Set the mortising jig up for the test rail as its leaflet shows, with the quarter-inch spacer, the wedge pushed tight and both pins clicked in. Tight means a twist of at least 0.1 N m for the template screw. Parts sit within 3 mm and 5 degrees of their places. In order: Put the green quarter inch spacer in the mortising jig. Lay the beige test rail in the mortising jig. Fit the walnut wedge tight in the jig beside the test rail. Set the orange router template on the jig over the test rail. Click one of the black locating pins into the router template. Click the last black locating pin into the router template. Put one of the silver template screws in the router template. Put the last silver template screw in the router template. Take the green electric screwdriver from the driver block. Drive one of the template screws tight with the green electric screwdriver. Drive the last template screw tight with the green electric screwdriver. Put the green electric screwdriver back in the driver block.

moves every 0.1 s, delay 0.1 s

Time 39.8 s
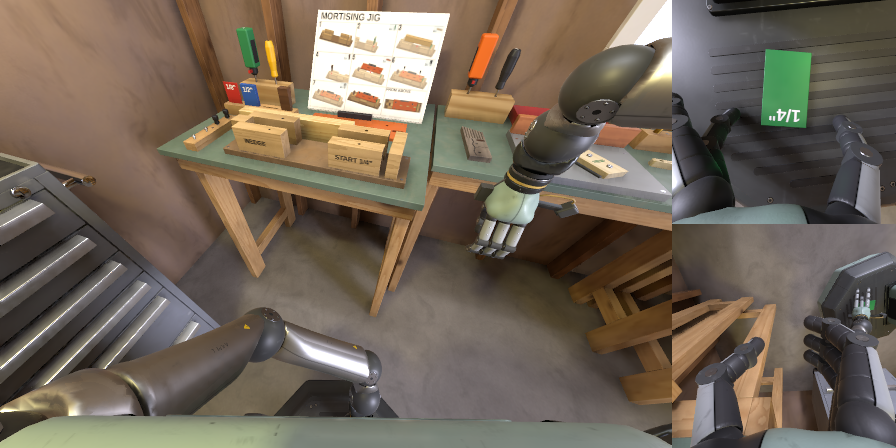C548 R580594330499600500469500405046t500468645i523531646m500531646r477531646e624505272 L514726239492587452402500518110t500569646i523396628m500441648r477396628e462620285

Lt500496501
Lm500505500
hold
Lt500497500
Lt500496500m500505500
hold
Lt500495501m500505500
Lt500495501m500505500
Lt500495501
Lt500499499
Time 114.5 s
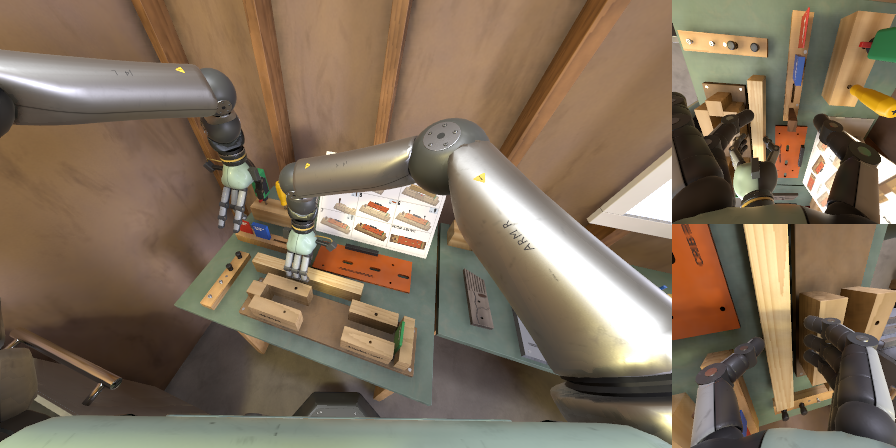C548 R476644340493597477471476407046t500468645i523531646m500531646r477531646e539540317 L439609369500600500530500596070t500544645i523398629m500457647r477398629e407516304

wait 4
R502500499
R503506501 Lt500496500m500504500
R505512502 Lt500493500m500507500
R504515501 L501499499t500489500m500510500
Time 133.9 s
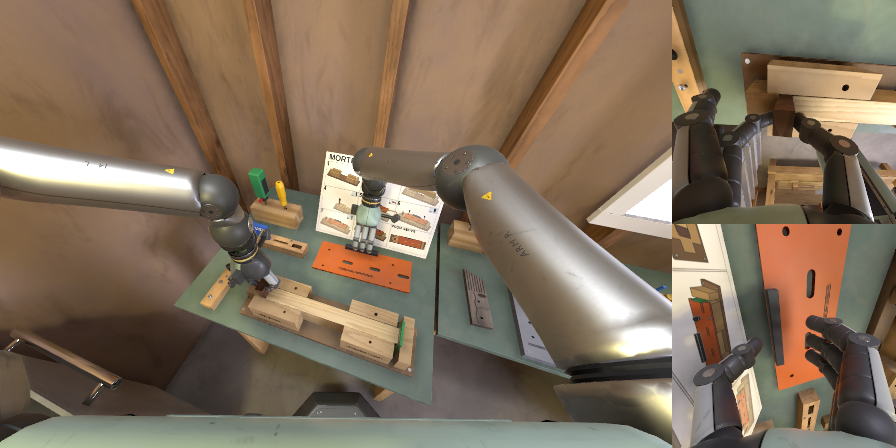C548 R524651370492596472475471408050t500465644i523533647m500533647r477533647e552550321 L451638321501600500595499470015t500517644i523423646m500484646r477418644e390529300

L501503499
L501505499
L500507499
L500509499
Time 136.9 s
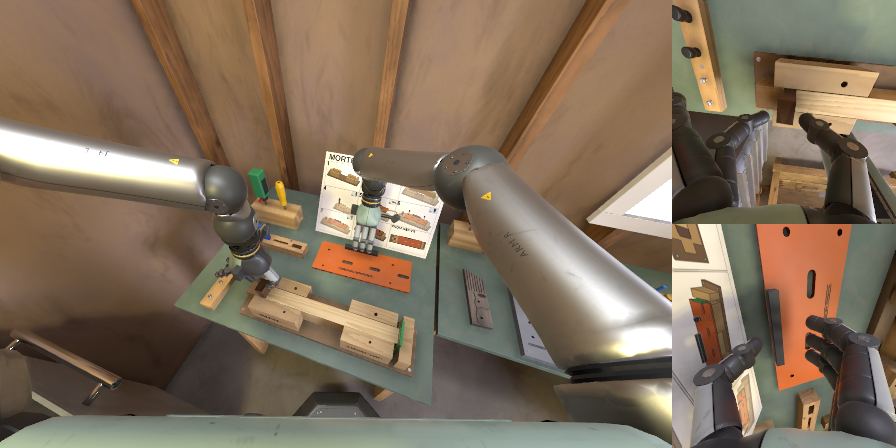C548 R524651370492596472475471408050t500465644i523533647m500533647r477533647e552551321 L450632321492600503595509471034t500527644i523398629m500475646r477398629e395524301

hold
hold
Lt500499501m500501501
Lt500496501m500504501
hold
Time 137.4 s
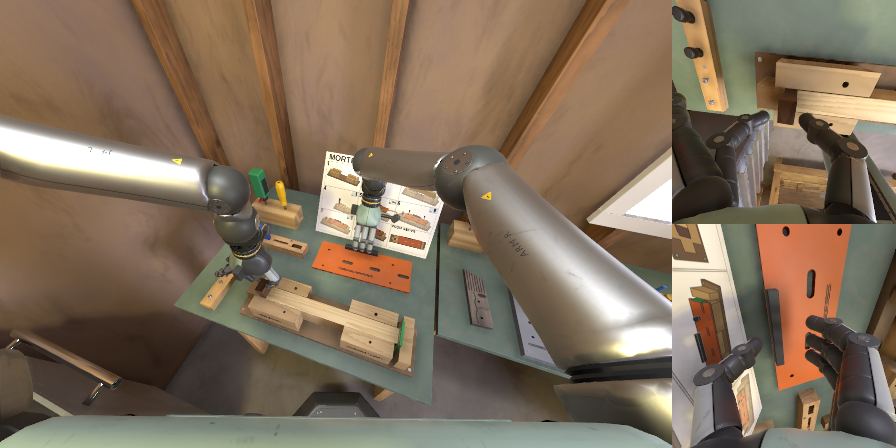C548 R524651370492596472475471408050t500465644i523533647m500533647r477533647e552550321 L450632321491600503595510471033t500526645i523398629m500475647r477398629e396524302

L501499498t500495500m500505500
Lt500494500m500506500
Lt500494500m500506500
Lt500494500m500506500
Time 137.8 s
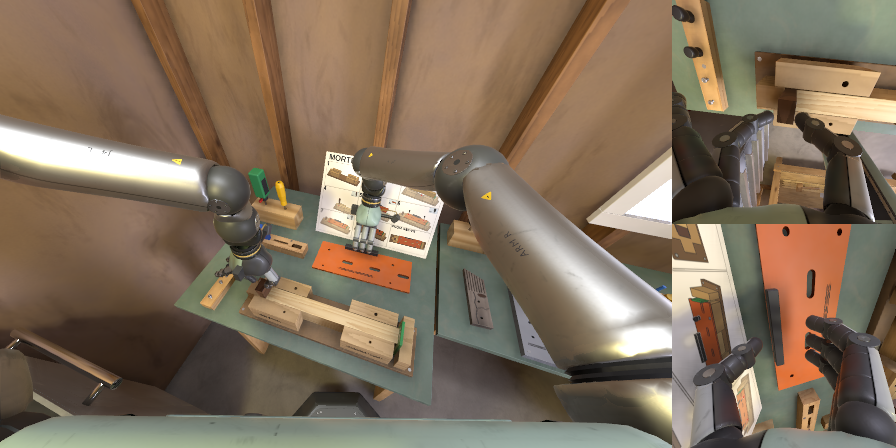C548 R524651370492596472475471408050t500465644i523533647m500533647r477533647e552550321 L450632321491600503595510471022t500521645i523398629m500481647r477398629e396524302

Lt500494500m500506500
Lt500494500m500506500
Lt500494500m500506500
Lt500494500m500506500
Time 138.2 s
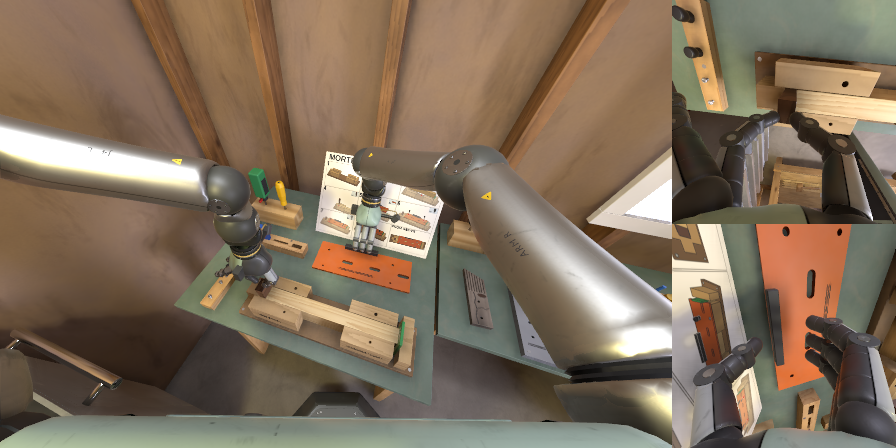C548 R524651370492596472475471408050t500465644i523533647m500533647r477533647e552550321 L450631321491600503595510471011t500515645i523398629m500487647r477398629e396524302

Lt500494500m500506500
Lt500494500m500506500
Lt500498500m500503499
Lt500495498i500501501m500509496r500501501
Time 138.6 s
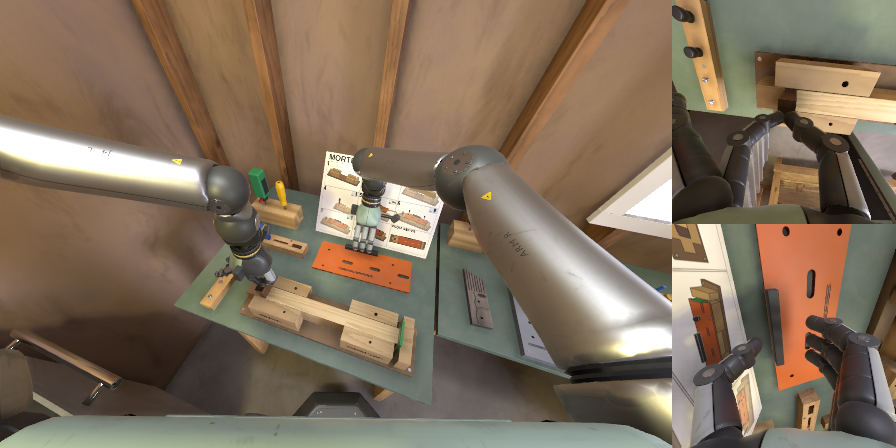C548 R524651370492596472475471408050t500465644i523533647m500533647r477533647e552550321 L450631321491600503595510471000t500509645i523398629m500494648r477398629e396524302

Lt500495498i500505504r500505504
Lm500507497
L501500499i500505504r500505504
L501501499i500504503r500505504
L500503499i500504503r500505504
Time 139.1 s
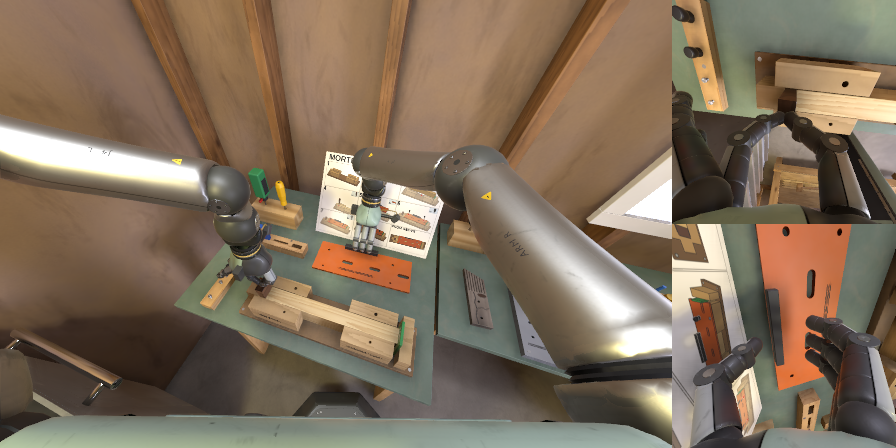C548 R524651370492596472475471408050t500465644i523533647m500533647r477533647e552550321 L450632321491600503595510471000t500508645i523402633m500495647r477403634e396524302

L500503499t500497498i500504503r500504503
L500504498t500495497m500509496r500501501
L500506499t500491495i500504503m500515492r500501501
L499507499t500489494i500506504m500520489r500503502
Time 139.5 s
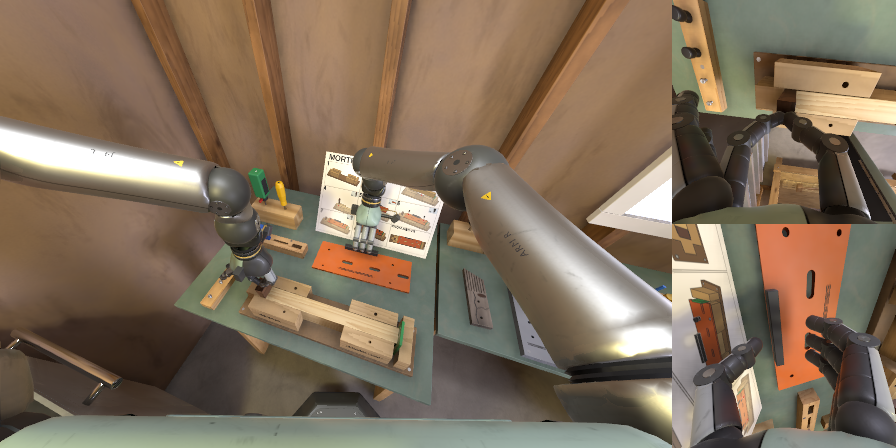C548 R524651370492596472475471408050t500465644i523533647m500533647r477533647e552551321 L450633321491600503595509471000t500507644i523407636m500494647r477407637e395525302

L499508499t500490495i500507504m500519489r500503502
L498509499i500507504r500503502
L498509499i500507504m500519490r500504502
Li500506503r500504503
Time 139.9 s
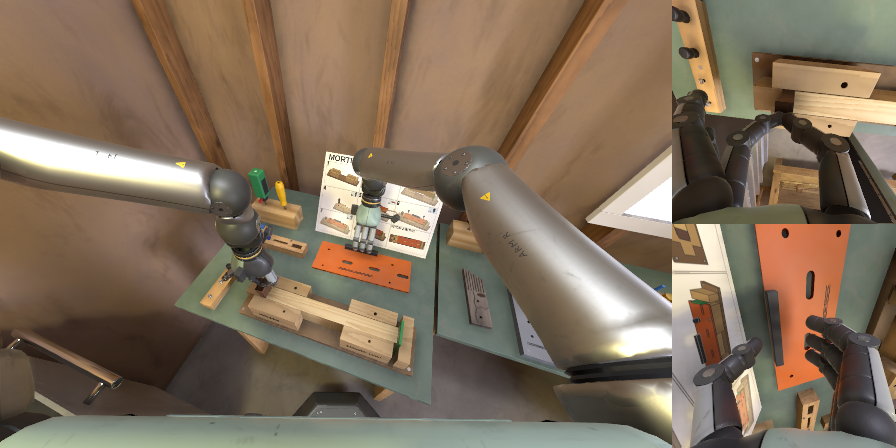C548 R524651370492596472475471408050t500465644i523533647m500533647r477533647e552551322 L450633322491600503595509471000t500506642i523413640m500494646r477409639e395526303

Li500506503m500520490r500504503
Li500505503r500504502
Lt500490496r500500499
hold
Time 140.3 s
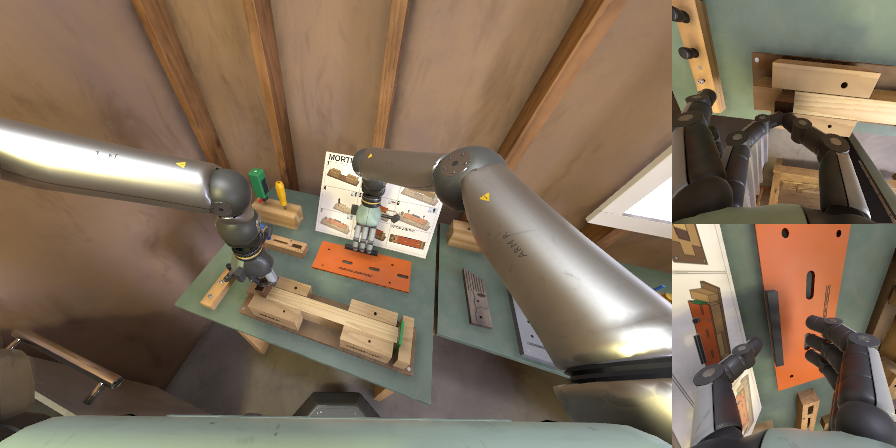C548 R524651370492596472475471408050t500465644i523533647m500533647r477533647e552551322 L451633322491600503595509471000t500506642i523420644m500494646r477414642e395526303

L497508499t500490497r500499499
L497504499t500495499i500494497m500514494r500496498e502499501
L497499499t500504501i500486492m500501498r500490494
L498493499t500510502i500480487m500492500r500487491
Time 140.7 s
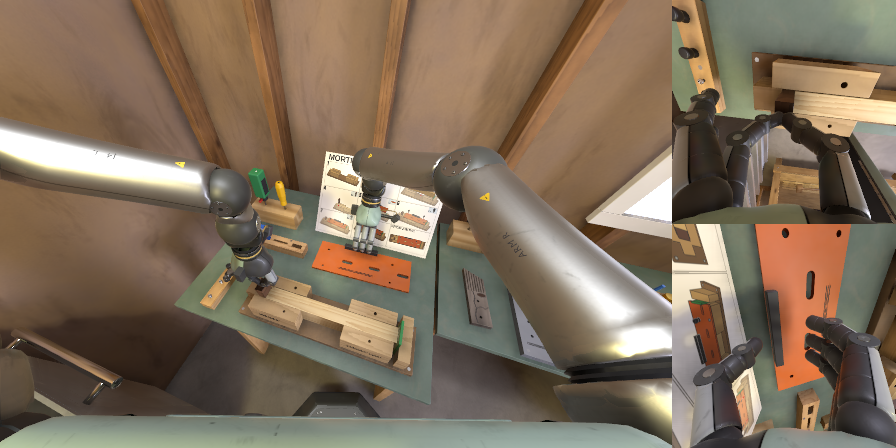C548 R524651370492596472475471408050t500465644i523533647m500533647r477533647e552551321 L450633322491600503595509471000t500506643i523421645m500494646r477413641e395525303

L500488499i500483488m500491500r500490492
L501489498t500507501i500487490m500492501
R501499497500500500500 Lr500496496
Lr500496496
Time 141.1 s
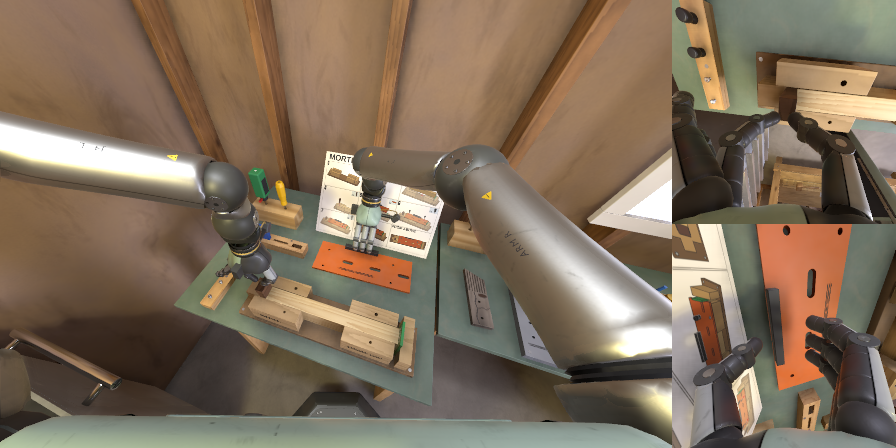C548 R524650370492596472475471408050t500465644i523533647m500533647r477533647e553550321 L450629321491600503595509471010t500515645i523401632m500487646r477403634e396522301

R501500498 Lr500496496
hold
hold
hold
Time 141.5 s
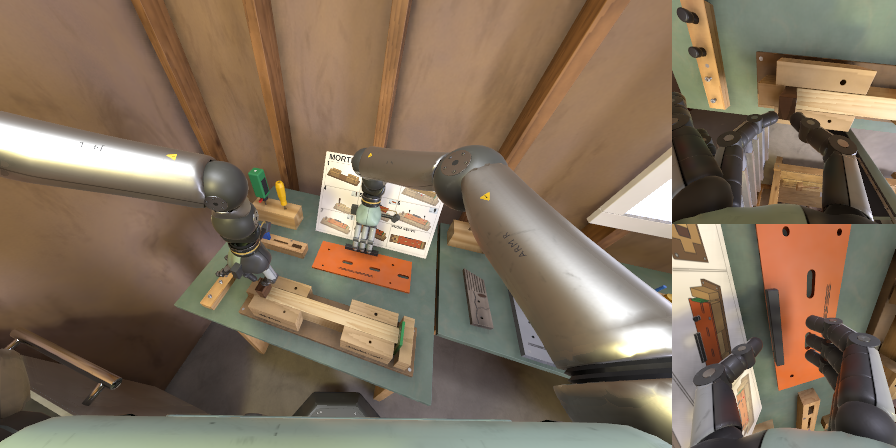C548 R524651370492596472475471408050t500465644i523533647m500533647r477533647e552551321 L450629321491600503595510471013t500516645i523398629m500485646r477403634e396522301

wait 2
R501499498
hold
R501500498t500502501i500497500m500497500r500497500 L500496499500498500500
R501501498t500506501i500493500m500493500r500493500 L499491500500494500500
R502502498t500509500i500490500m500490500r500490500 L497488501500489500500
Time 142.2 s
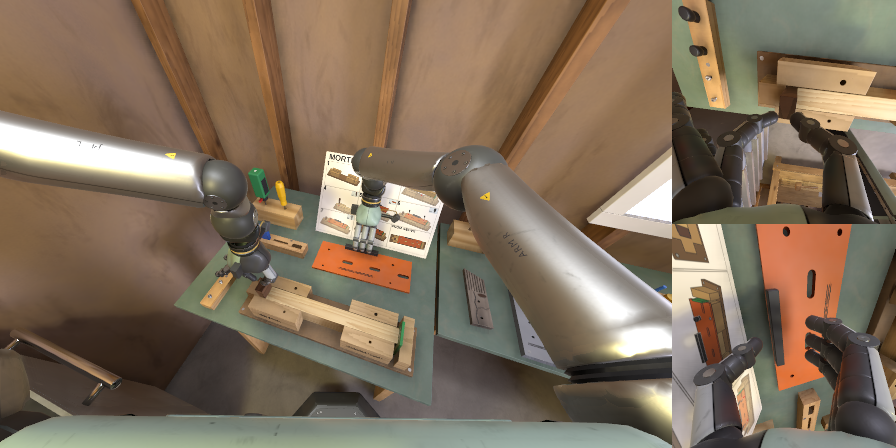C548 R524651370492596472475471408049t500466645i523532647m500532647r477532647e552551321 L450628321491600502596510473013t500516645i523398629m500485646r477404634e395522300

R502502498t500503500i500499500m500499500r500498500 L494491504500484500500
R501502498t500512497i500494499m500494499r500494499 L491496506500482500500
R501502498t500502500i500498500m500498500r500498500 L490499507500482500500
R502502498t500504500i500495500m500495500r500496500 L489501507500482500500
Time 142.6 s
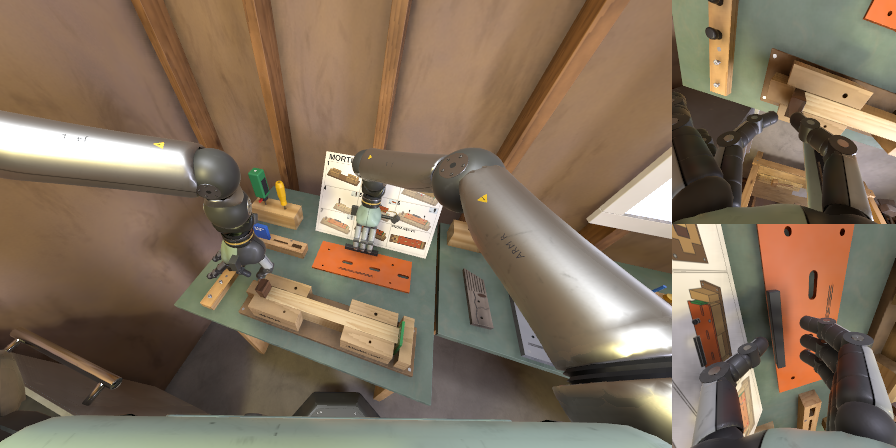C548 R524652370492596472475471408034t500474644i523525646m500526646r477525646e552552321 L446625323491600500600509497013t500516645i523398629m500485646r477404634e393521299

R502502498t500508498i500495499m500495499r500495499 L490502507500482500500
R502502498t500500501i500499500m500499500r500499500 L490503507500481500500e497503499
R501502498t500502500i500499500m500499500r500498500 L490504506500481500500
R501502498t500498502i500501501m500501501r500501501 L490504506500482500500
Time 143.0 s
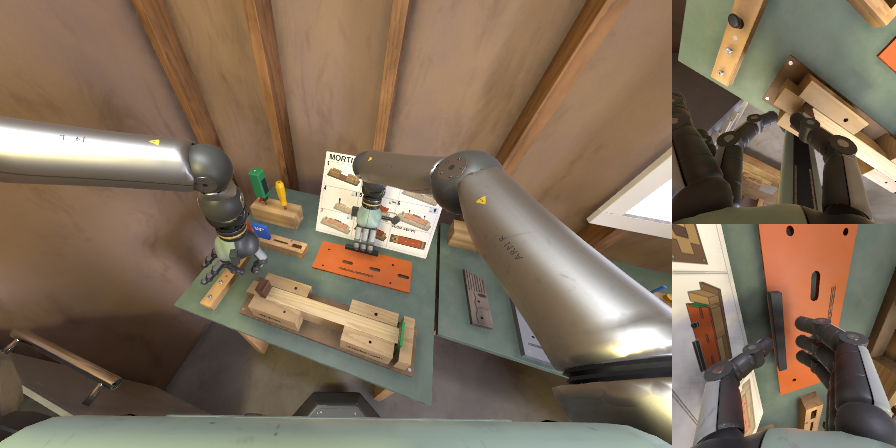C548 R525653370492596472475471408026t500478644i523521646m500521646r477521646e552552321 L442627327491600497596509525013t500516645i523398629m500485646r477404634e390523297

R501502498t500499501 L490504506500482500500
R502505498 L490504506500482500500
R502511498 L490504507501482500500
R501514498 L491505507501482501500
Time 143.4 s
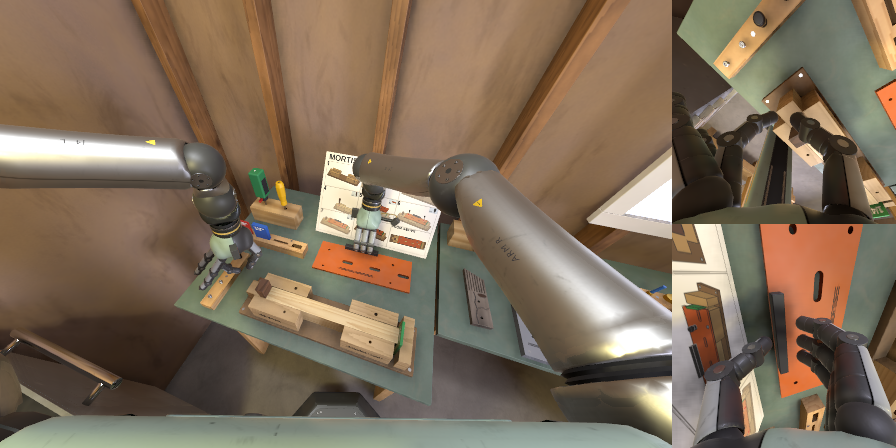C548 R525655370492596472475471408028t500477645i523522647m500522647r477522647e551554321 L437629330493600495586509550013t500516645i523398629m500485646r477404634e388526296

R501512497 L491505506500481501500
R501507498 L490505506500482500500
Rt500499500 L490505506500482500500
L491505506500482500500e498504500
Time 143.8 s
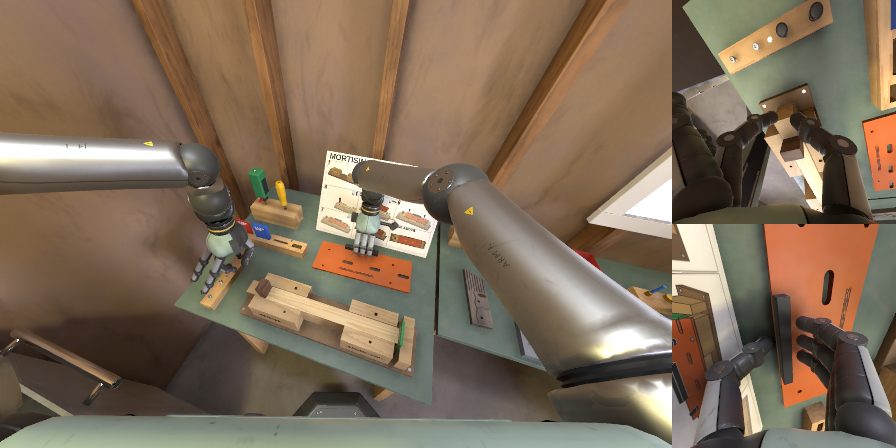C548 R525660370493596472475471408028t500477645i523522647m500522647r477522647e550558320 L432632333494600493569509572013t500516645i523398629m500485646r477404634e386529295

L491505506501482500500e498502499
L491504506501482500500e497505499
L491504507500482500500
L491505507500482500500
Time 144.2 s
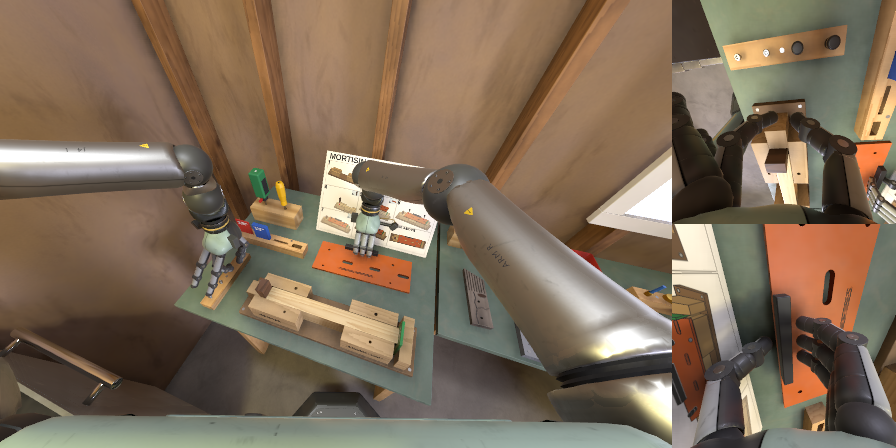C548 R525660370493596472475471408028t500477645i523522647m500522647r477522647e550558320 L428634336496600492546508588013t500516645i523398629m500485646r477404634e384531294

L491506506500481500500
L491505506501482500500
L490505506501482500500
Rt500499499 L490506506500481500500
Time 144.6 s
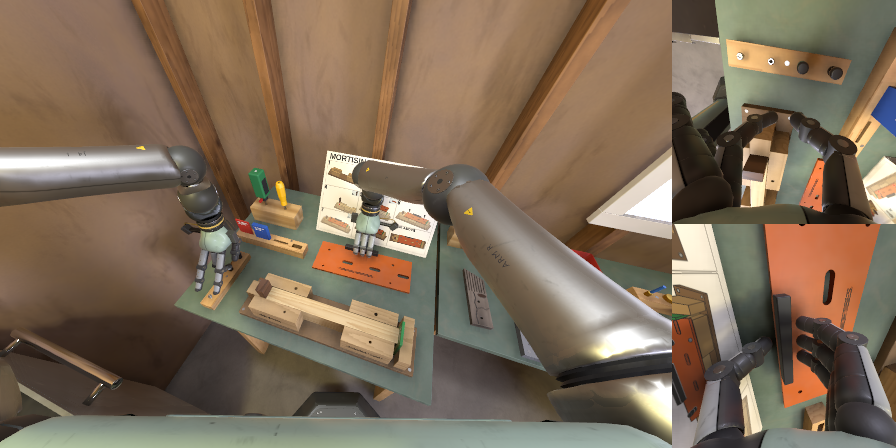C548 R525660370493596472475471408028t500477645i523522647m500522647r477522647e550558320 L423637339499600492520508598013t500516645i523398629m500485646r477404634e382534294

L491506505500482500500
L492506506501482500500
L491506506501482500500
Rt500499500 L491505505500482500500
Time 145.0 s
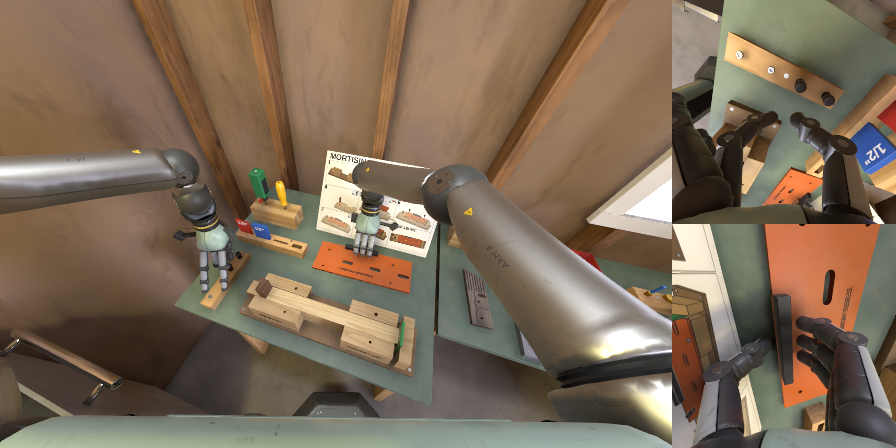C548 R525660370493596472475471408029t500476644i523522647m500522647r477522647e550558320 L419640342501600492492508599013t500516645i523398629m500485646r477404634e380538292

L491506505500482501500e501504502
L492507505500482501500e502505503
L494506504500484500500e500505501
Rt500499501 L495505503501486500500
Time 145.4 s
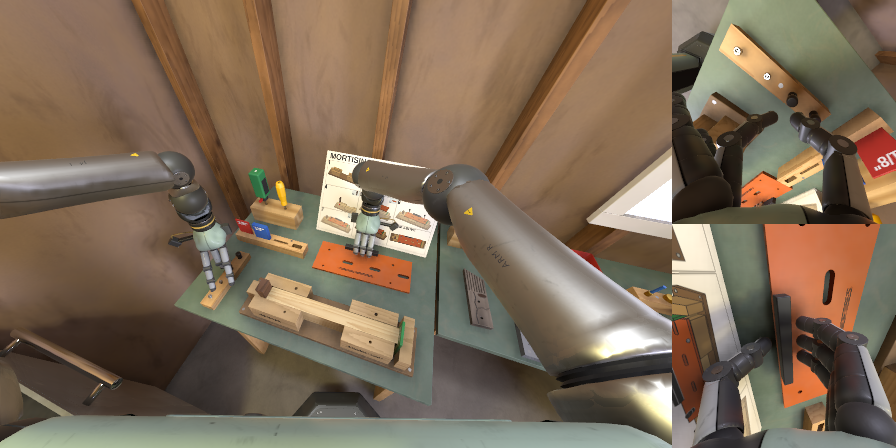C548 R525660370493596472475471408029t500476644i523522647m500522647r477522647e550558320 L415643345503600492465508593013t500516645i523398629m500485646r477404634e380540292

L497504501501490500500
L499502500500495500500
hold
Rt500501500
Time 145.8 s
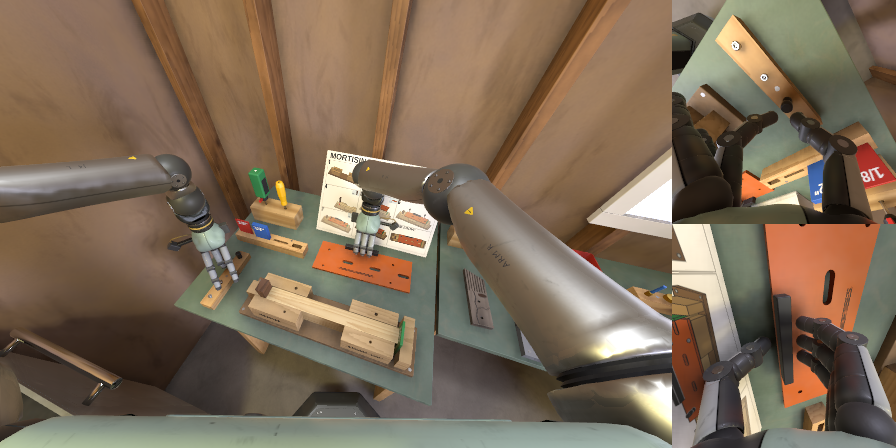C548 R525660370493596472475471408030t500475645i523522647m500522647r477522647e550558320 L414645345504600493454508588013t500516645i523398629m500485646r477404634e379541292

hold
L501499499
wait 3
L502499499
hold
hold
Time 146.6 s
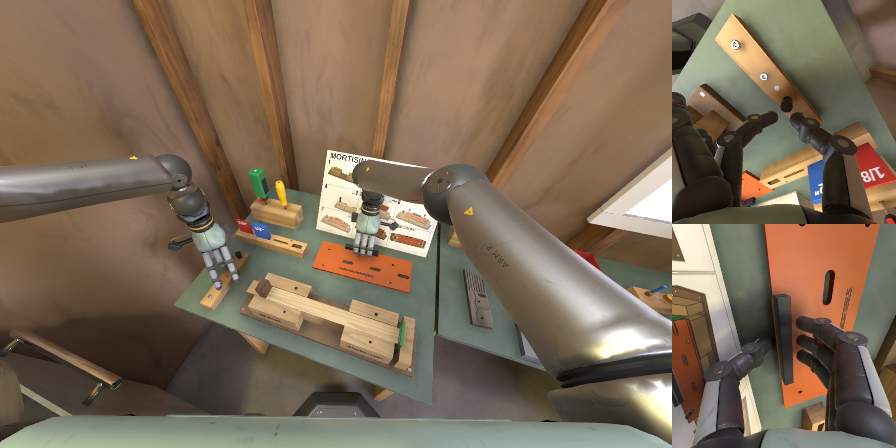C548 R525660370492596472475471408029t500476645i523522647m500522647r477522647e550558320 L414645346504600493454508588013t500516645i523398629m500485646r477404634e379541292

hold
Rt500504500i500496500m500496500r500496500
Rt500505500i500494500m500494500r500494500
Rt500505500
Rt500505500i500494500m500494500r500494500
Rt500505500i500494500m500494500r500494500
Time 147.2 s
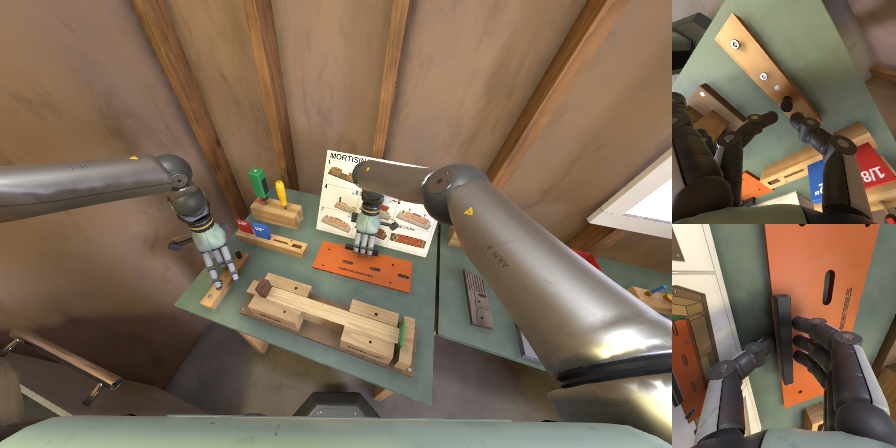C548 R525660370492596472475471408020t500480645i523517647m500517647r477517647e550558320 L414645346504600493454508588013t500516645i523398629m500485646r477404634e379541292

Rt500505500i500494500m500494500r500494500
Rt500505500i500499500m500499500r500494500
Rt500501499i500498499m500498499r500498499
Rt500510495i500494497m500494497r500494497
Rt500520490i500487495m500488495r500489495
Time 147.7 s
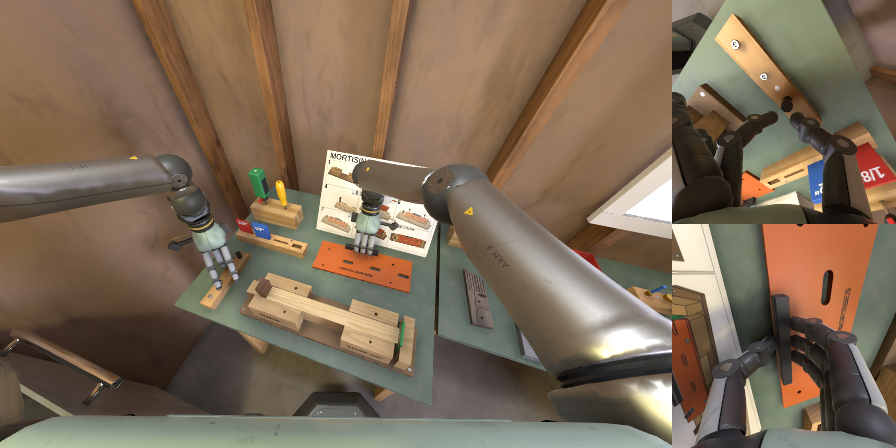C548 R525660370492596472475471408013t500484646i523514647m500514647r477513648e550558320 L414645346504600493454508588013t500516645i523398629m500485646r477404634e379541292

Rt500527485i500484493m500484493r500485493
Rm500485494
hold
Rt500525487
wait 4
R502498498
hold
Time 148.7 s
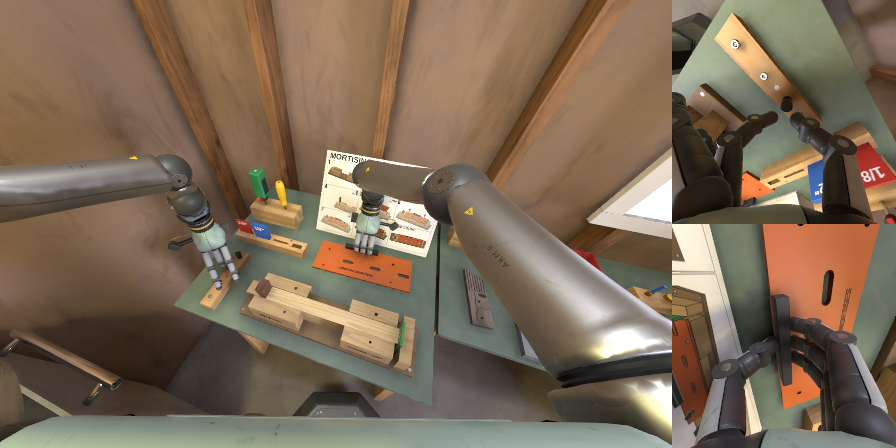C548 R525660370493596472475471408009t500486644i523513646m500512646r477512646e550558320 L414645346504600493454508588013t500516645i523398629m500485646r477404634e379541292

hold
hold
R501491497
R501485497
R502483497
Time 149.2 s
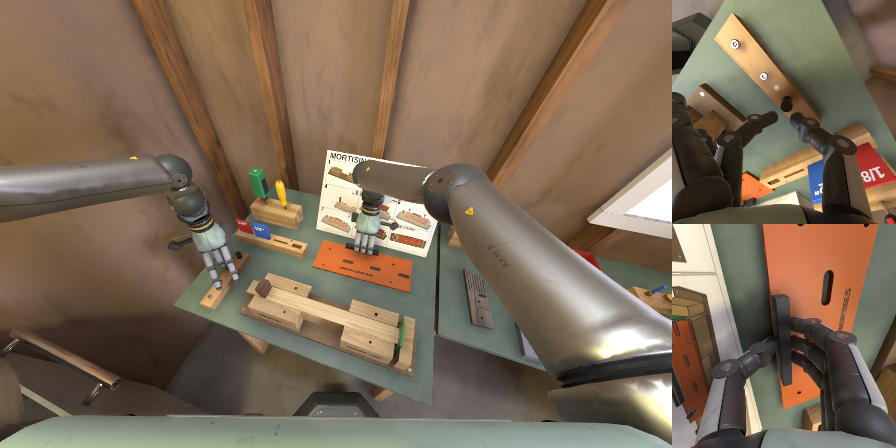C548 R525659370493596472475471408009t500486644i523513646m500512646r477512646e550557320 L414645346504600493454508588013t500516645i523398629m500485646r477404634e379541292

R502486496
R502489498
hold
R501497497499500500500
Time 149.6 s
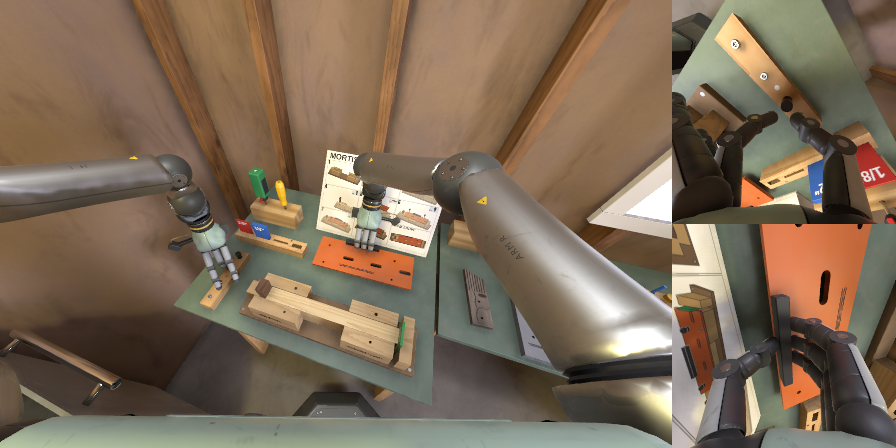C548 R525654370493596473475472408009t500486644i523513647m500512647r477512647e552553321 L414645346504600493454508588013t500516645i523398629m500485646r477404634e379541292

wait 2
R502498497
hold
R502499497
hold
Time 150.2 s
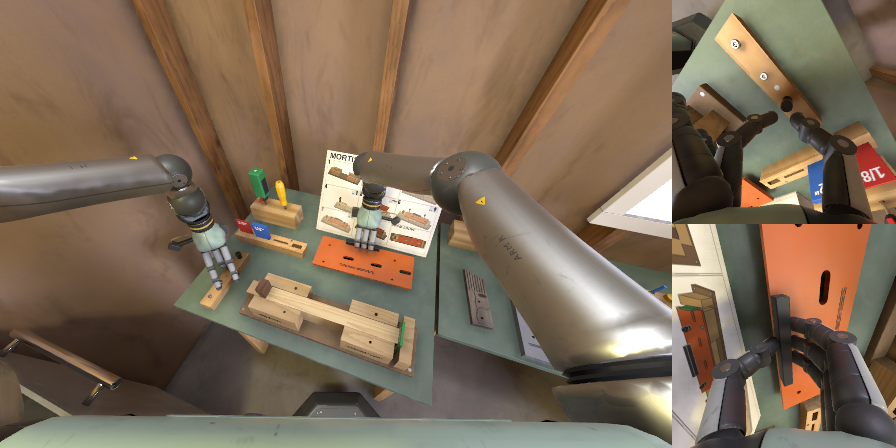C548 R525654370493596472475471408009t500486644i523513647m500512647r477512647e552553321 L414645346504600493454508588013t500516645i523398629m500485646r477404634e379541292

R502499497
hold
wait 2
R499486494499500501500
R496475489
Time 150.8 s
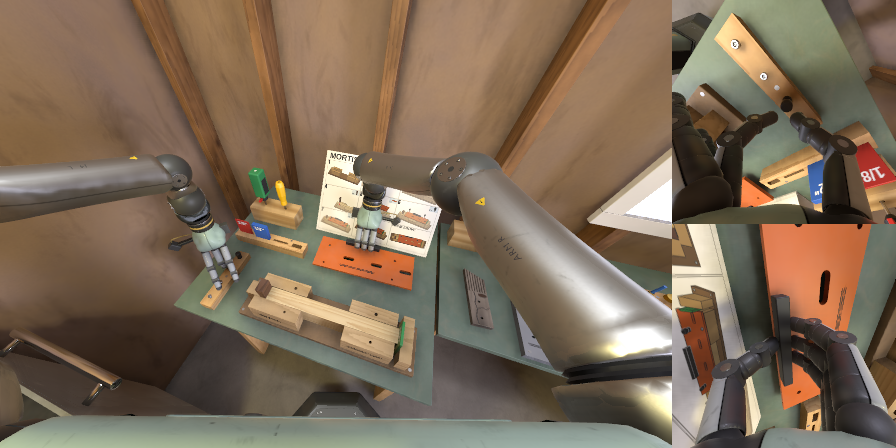C548 R525654370493596472475471408009t500486644i523513647m500512647r477512647e552553321 L414645346504600493454508588013t500516645i523398629m500485646r477404634e379541292

R491467481498501500500t500524488i500484493m500484493r500484493
R486466472
R481466468498501501500
R480469465497501501500
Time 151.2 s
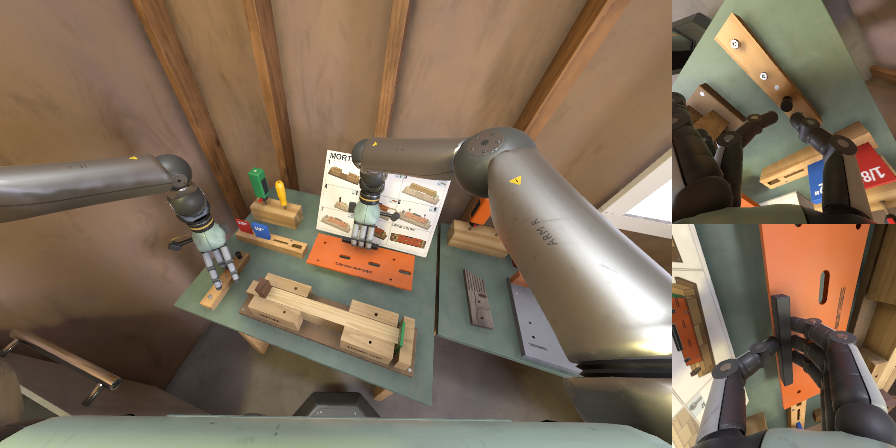C548 R521642363492595471474470408009t500486644i523513647m500513647r477512647e559542320 L414645345504600493454508588013t500516645i523398629m500485646r477404634e379541292

R478472463
R478476461498500501500
R478480458498500501500
R479486457497501501500e506488497
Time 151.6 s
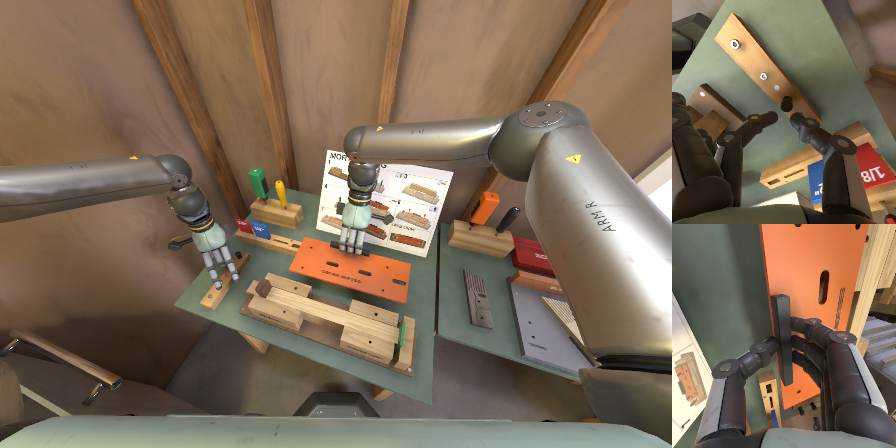C548 R511631348491595470474468409009t500486644i523513647m500513647r477512647e568535319 L414645346504600493454508588013t500516645i523398629m500485646r477404634e379541292

R481495456e505493498
R484504457e504506501
R490512465498500501500e503512502
R495515475
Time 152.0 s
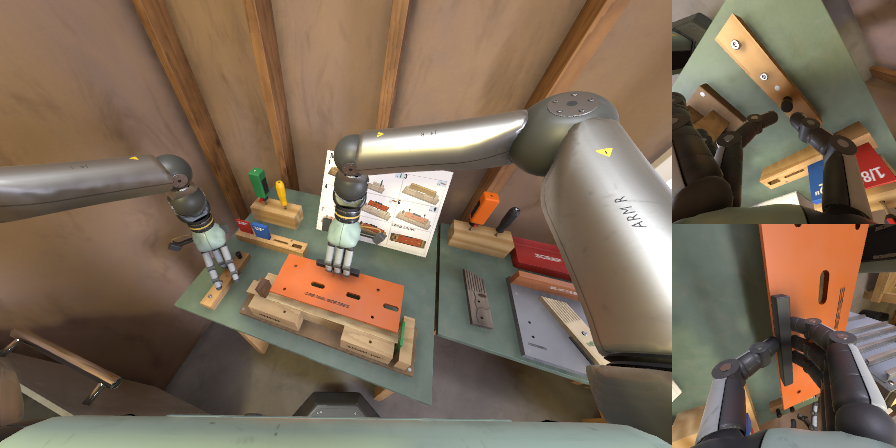C548 R502629329490594468473467410009t500486644i523513647m500513647r477512647e572533319 L414645346504600493454508588013t500516645i523398629m500485646r477404634e379542292

R499513486
R501509492
hold
R501499498
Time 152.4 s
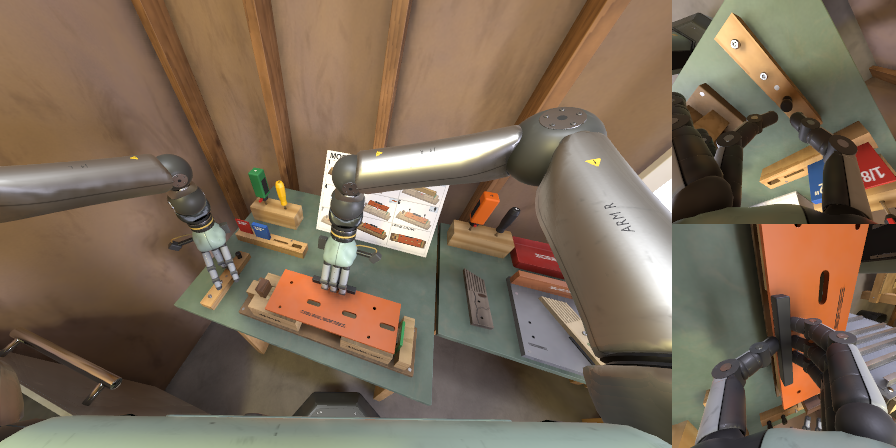C548 R501635322490594467473466410009t500486644i523513647m500513647r477512647e573537319 L414645346504600493454508588013t500516645i523398629m500485646r477404634e379541292

hold
hold
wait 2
R500499500499500500500
R500499501
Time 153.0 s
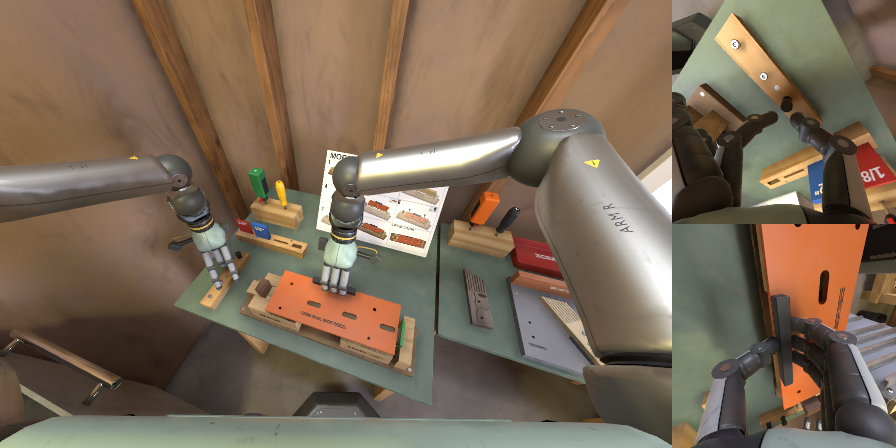C548 R501635322490594467473465410009t500486644i523513647m500513647r477512647e573537319 L414645346504600493454508588013t500516645i523398629m500485646r477404634e379541292

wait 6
Rt500523489r500483492
hold
R502500498
R504505497498501500500
